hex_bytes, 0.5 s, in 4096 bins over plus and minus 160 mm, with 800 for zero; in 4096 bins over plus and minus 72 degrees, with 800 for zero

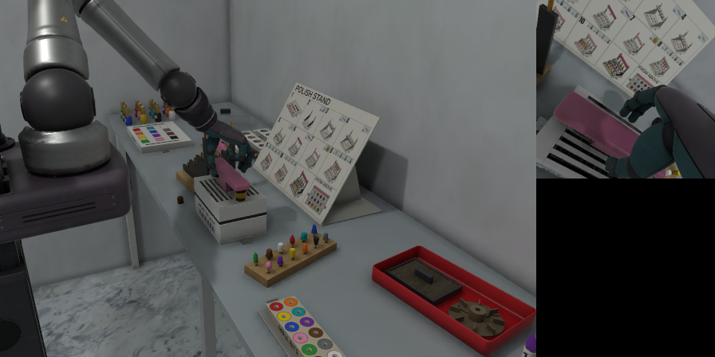R -92 449 1081, 0 100 0, 90 0 44, 57, tips 15 11 125, 24 83 125, 6 83 126, -10 41 66, -21 39 59. Base. Camera 599, 0 40 92, 100 -1 0

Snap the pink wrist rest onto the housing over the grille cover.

7FD79F4E38008008005E8800800800800800800800800800800800800800800800800800800
